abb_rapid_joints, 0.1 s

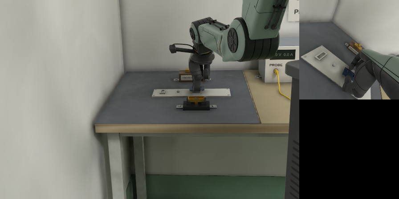R joints 6 22 69 -12 -55 20, 726 -80 835, 0 0 -100, 93 -37 0, 12, tips 22 34 129, 24 77 131, 8 53 81, -13 48 73. Torso joints 748. Camera -588 501 1300, 90 -28 -33, -31 -95 -5
MoveAbsJ [5.8,21.7,68.7,-11.6,-55.0,19.9], vmax, fine, tool0;
g_MoveTo 12.2;
Set_thumb [22.3,33.5,129.2];
Set_index [23.5,76.9,130.7];
Set_middle [8.3,52.8,81.3];
Set_ring [-13.4,48.5,72.5];
Set_torso [748.4];

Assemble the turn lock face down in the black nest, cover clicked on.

MoveAbsJ [5.8,21.7,70.0,-11.4,-56.2,19.6], vmax, fine, tool0;
g_MoveTo 0.0;
Set_thumb [22.3,36.5,126.8];
Set_index [24.4,72.6,128.7];
Set_middle [8.3,52.8,78.3];
Set_ring [-13.4,49.2,71.4];
